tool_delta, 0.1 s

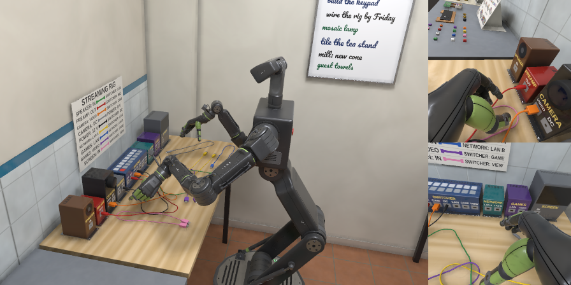R -100 846 1899, -22 88 -42, -87 2 49, 96, tips 15 -12 123, 21 106 124, 4 106 125, -13 107 122, -28 104 102. L -325 919 1409, -71 69 13, 17 -1 99, 15, tips 15 -26 125, 15 -69 125, 6 -44 74, -10 -40 66, -21 -40 59. Base. Camera 1826, 2 42 91, 100 -4 0

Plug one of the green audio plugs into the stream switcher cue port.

R500500500t500500500r500500500l500500500 L494499491501500501499t500500500i500500500m500501500r500500500l500501501 B500500500
